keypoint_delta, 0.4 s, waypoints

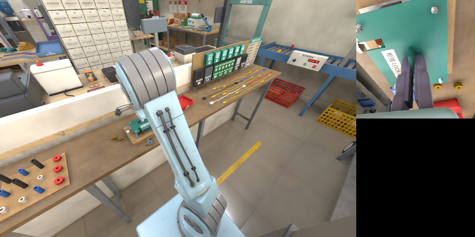R -192 472 506, 1 100 0, -60 0 80, 3. Base. Camera 541, 0 67 74, 100 0 0

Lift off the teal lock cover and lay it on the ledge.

R483472479497500503502500496 B500500500
